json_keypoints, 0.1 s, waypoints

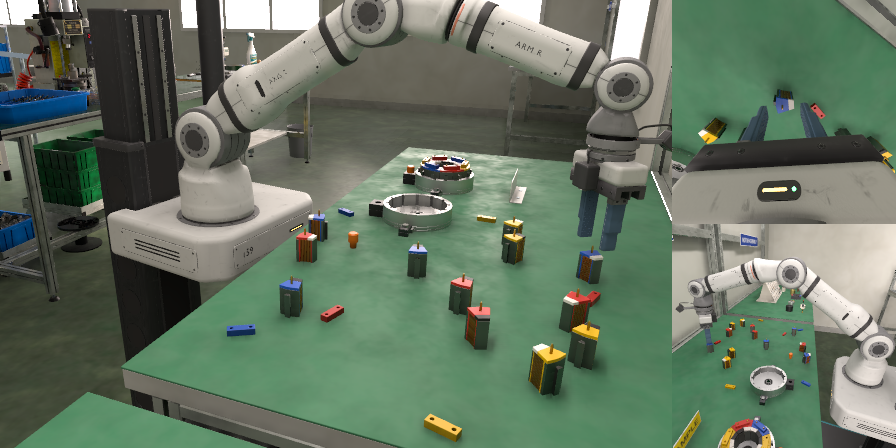R 750 93 74, 0 0 -100, 68 -73 0, 47. Base. Camera 848 -797 389, -50 79 -35, 84 54 1
{"arm": {"points": [750.1, 93.5, 193.7, 727.7, 117.5, 73.6, 772.9, 68.7, 73.8]}, "base": [0.0, 0.0, 0.000]}

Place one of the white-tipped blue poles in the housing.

{"arm": {"points": [749.9, 93.6, 183.7, 727.7, 117.6, 63.6, 772.9, 68.7, 63.9]}, "base": [0.6, 0.0, 0.000]}
